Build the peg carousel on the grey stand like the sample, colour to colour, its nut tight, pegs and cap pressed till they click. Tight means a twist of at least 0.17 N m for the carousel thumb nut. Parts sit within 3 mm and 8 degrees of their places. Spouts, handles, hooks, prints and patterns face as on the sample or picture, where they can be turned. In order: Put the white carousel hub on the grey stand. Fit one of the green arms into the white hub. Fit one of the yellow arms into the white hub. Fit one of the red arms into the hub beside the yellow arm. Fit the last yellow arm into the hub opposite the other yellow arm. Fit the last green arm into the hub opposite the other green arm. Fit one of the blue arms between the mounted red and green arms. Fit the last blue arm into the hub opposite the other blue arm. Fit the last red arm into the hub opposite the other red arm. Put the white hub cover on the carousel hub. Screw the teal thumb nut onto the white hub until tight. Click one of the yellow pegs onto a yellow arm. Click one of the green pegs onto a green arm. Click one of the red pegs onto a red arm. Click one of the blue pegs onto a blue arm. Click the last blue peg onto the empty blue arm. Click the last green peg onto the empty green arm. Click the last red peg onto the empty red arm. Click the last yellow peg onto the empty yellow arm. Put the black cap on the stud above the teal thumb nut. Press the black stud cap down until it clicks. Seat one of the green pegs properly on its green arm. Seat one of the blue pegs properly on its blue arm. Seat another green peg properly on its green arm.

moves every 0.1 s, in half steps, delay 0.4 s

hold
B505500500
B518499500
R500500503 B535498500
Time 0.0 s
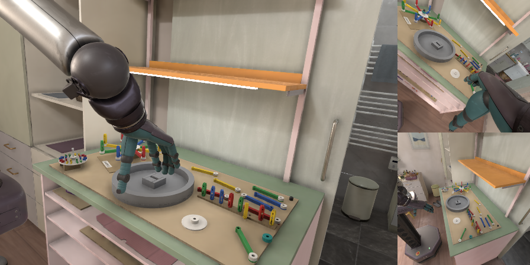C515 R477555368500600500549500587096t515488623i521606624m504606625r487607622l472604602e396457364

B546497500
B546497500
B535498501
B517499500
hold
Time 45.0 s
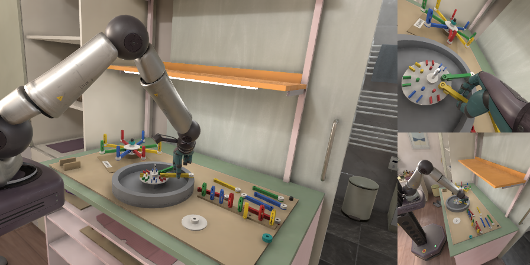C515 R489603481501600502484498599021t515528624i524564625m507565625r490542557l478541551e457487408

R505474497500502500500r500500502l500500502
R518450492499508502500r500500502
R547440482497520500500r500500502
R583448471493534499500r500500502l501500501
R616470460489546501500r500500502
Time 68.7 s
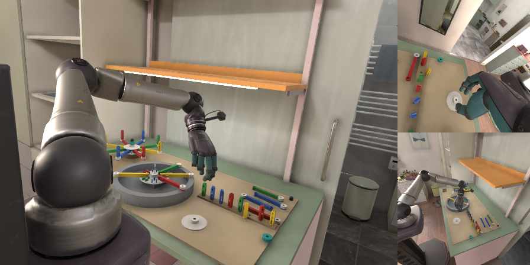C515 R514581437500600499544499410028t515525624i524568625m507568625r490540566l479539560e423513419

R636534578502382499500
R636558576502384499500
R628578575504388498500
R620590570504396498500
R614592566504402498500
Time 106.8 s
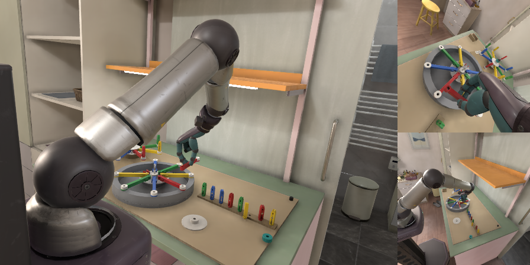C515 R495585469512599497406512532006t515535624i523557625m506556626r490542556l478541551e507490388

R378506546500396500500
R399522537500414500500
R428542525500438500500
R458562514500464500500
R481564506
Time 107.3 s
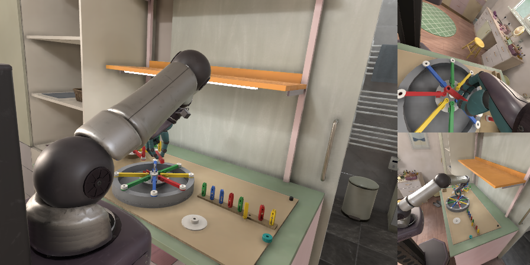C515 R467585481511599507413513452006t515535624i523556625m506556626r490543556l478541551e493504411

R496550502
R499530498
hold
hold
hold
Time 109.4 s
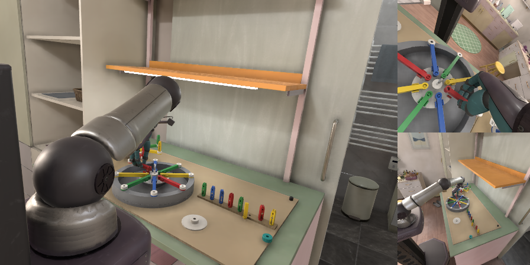C515 R452598488507599511444512418006t515535624i523556625m506556626r490543556l478541551e478520424

R501514497
R501510497
hold
hold
hold
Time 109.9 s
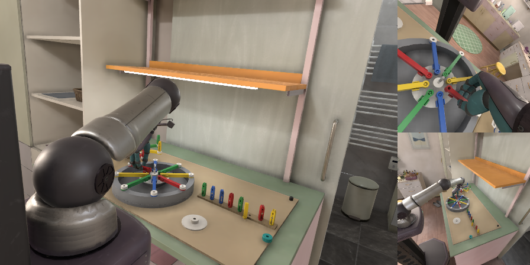C515 R452601488506599511445512418006t514535624i523556625m506556626r490543556l478541551e478521425

Rt499515495
hold
Rt500507498i500496499m500495498
Rt501500500i500499500m500499500
Rt500498500i500502500m500502500
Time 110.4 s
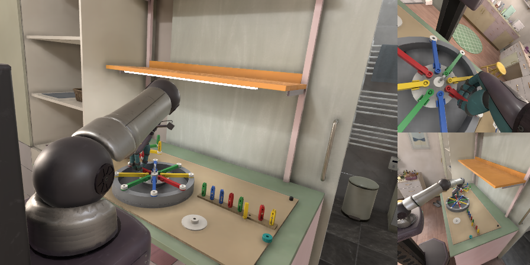C515 R451602488506599511445512418006t514535624i523557625m506556626r490543556l478541551e477522425

Rt500496500i500504500m500504500
Rt500490500i500511500m500514500r500499502l500499502
Rt500483500i500518500m500520499r500499504l500499504
Rt500488500i500515500m500516499r500499503l500499503
Ri500508500m500508500r500499506l501499505
Rr500499505
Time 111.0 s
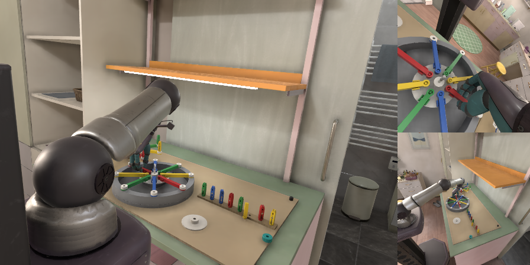C515 R452602488506599511445512418013t515531624i523560625m506559626r490543556l478541551e477522425

Rr500499505l501499504
Rr500500502l500500502
Rr500500502
R501496497l500500501
R501492497
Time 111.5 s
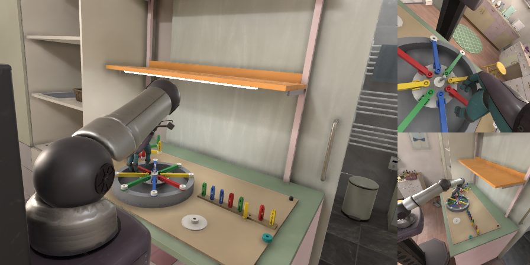C515 R452602488506599511445512418043t515518624i523576626m506576626r490541564l479540558e477522425

R505472491500502500500
R513440484498508501500
R532418462498522501500
R556412434497542503500
R581430404497562503500
R599456381496576506500
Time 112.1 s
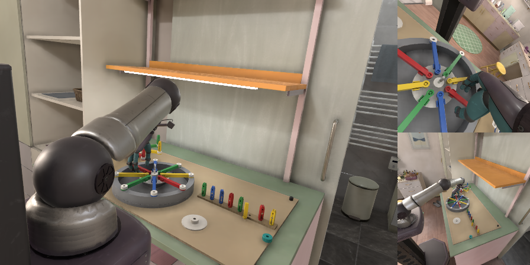C515 R452600488507599510444512418043t515518624i523575626m506576626r490541566l478539560e478521425

R607480369496584506500
R611494365495586509500
R613506364497588508500
R613520364497588508500
R613544364499588507500e551452362
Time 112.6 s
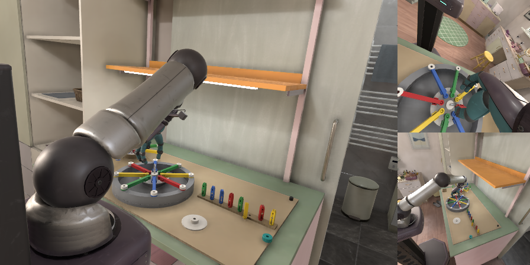C515 R466586472508600506419510443043t515518624i523575626m506576626r490541566l478539560e494502410

R613572364500588509500e550476374
R609590370500584509500
R599596381501576506500
R577580406500560504500
R550556435501540502500
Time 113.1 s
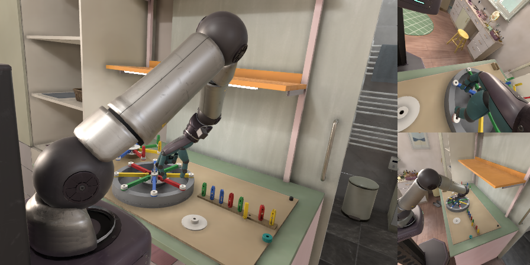C515 R489590444504600501400504502043t515518624i523575626m506576626r490541566l478539560e510486379

R526530465501522502500
R511512484
hold
hold
hold
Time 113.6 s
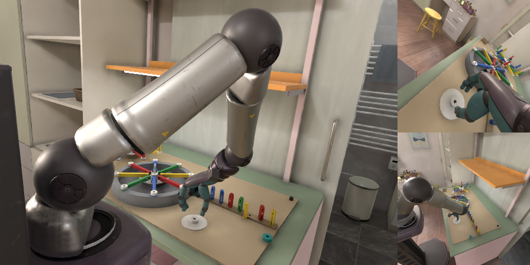C515 R506607423500600500411500546043t515518624i523575626m506576626r490541566l478539560e520488359

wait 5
R498500501
hold
hold
hold
R497510499t500505500i500494500m500494500
R497518499499500498500
R497524499t500505500i500494500m500494500
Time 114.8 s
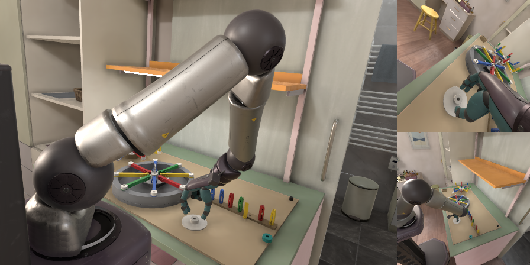C515 R507608423499600500412500548043t515518624i523575626m506576626r490541566l478539560e521488357

R497522499t500504500i500494500m500494500
R497514499t500504500i500494500m500494500
R499508498502500499500t500504500i500494500m500494500
Rt500504500i500494500m500494500
Rt500504500i500494500m500494500
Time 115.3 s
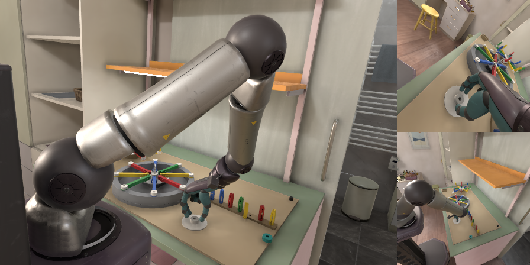C515 R507611423500600500412500548032t515522624i523569626m506570626r490541566l478539560e522490359

Rt501500500i500494500m500494500
Rt500503499i500497499m500498499
R499500498t501509498i499496498m500497498r500500498l500500499
Rt501516496i499495497m500496497r500500497l501500497
Rt501517496i499493498m500494497
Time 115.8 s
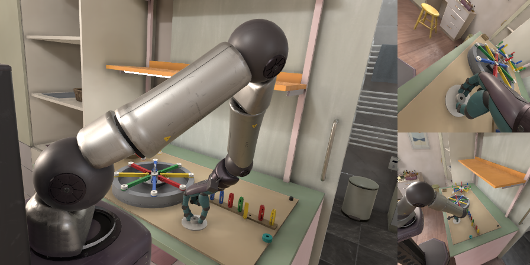C515 R507612423500600500412500548020t515526625i524562626m506562626r490541566l478539560e523491359

Ri499492498m500493497r500500497l501501497
R497490499t501512497m500494498r500500497l501500497
R498476501t501510498i499493498m500495498
R492444508r500500497l500500498
R485414520500498500500m499495498l500500498
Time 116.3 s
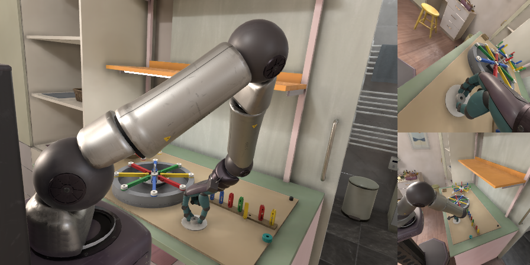C515 R507612423500600500412500548018t515528624i524561626m506561625r490540563l479539557e523491359

R462388547500496500500r500501497l500500498
R441382576500492500500
R419392605500490500500t502511497r500501498l500501498
R407414623500488500500
R400446632500488500500
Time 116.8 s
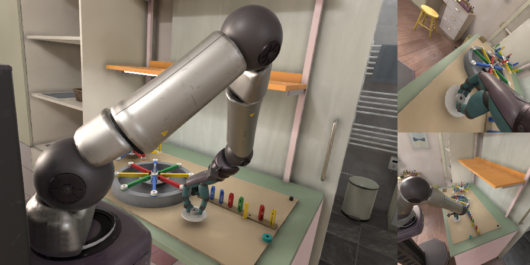C515 R506603425500600500412500548018t515527625i525561626m506561625r490540559l479540554e520487358

R397472634501488502500r499501499l500501499
R397490634501488502500
R400498631503488501500t502513497i498493498m500495498
R408500620502488499500t502515496i498492497m500494497r500501499l500501500
R421502604502490499500i498491497
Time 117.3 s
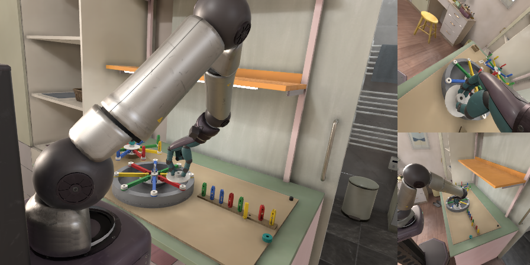C515 R489584448501600500409501541018t515527624i525561626m506561625r490541557l478541551e509479368

R442506573
R464512544
R485510520m500495498
Rt501511497i499494498m500497499
R500500500
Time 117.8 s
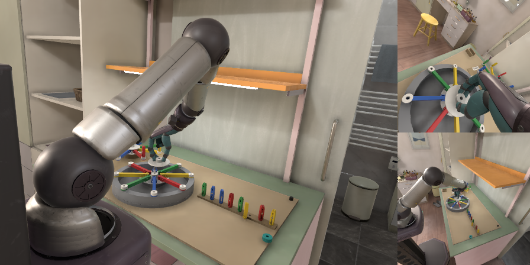C515 R469584473500600500406500533018t515528624i524561626m506560625r490543556l478542551e503487390

hold
hold
hold
hold
hold
